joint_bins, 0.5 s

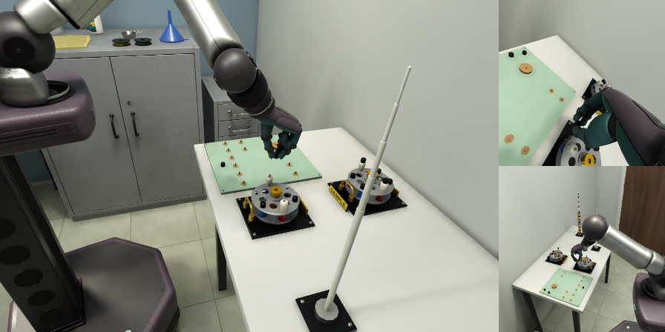R joints -1 57 -57 103 105 55 -104, 510 -275 112, 0 0 -100, 100 -9 0, 5, tips 15 35 124, 24 56 126, 7 55 126, -10 41 60, -21 41 54. Torso joints 662. Base. Camera 151 -760 486, 42 71 -57, 87 -48 4

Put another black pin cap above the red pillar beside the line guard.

163 146 137 127 132 158 76 0 128 128 128 128 128 128 128 128 128 128 128 128 128 128 128 128 128 128 128
